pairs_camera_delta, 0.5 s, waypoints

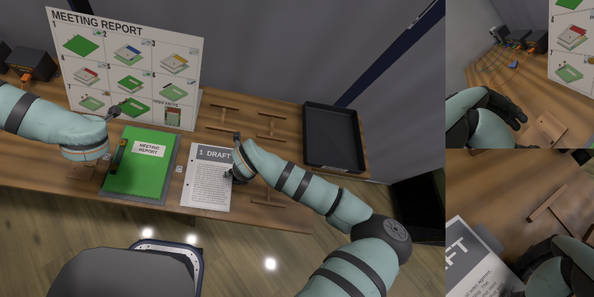R 25 92 691, -64 27 72, 76 35 55, 24, tips 13 21 104, 18 58 105, 3 58 105. L -345 -24 566, -5 22 97, 95 32 -2, 31, tips 13 -17 104, 18 -61 106, 3 -61 105. Base. Camera 679, 12 -41 -90

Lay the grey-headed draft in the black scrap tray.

R: position x=-11 y=-1 z=+1 grip=+1 thumb thumb_x=+0 thumb_y=+0 thumb_z=+0 index index_x=+0 index_y=+1 index_z=+0 middle middle_x=+0 middle_y=+1 middle_z=+0 | L: position x=+0 y=+0 z=+0 grip=+1 thumb thumb_x=+0 thumb_y=+0 thumb_z=+0 index index_x=+0 index_y=+0 index_z=+0 middle middle_x=+0 middle_y=+0 middle_z=+0 | base forward=+0 left=+0 turn_left=+0.0
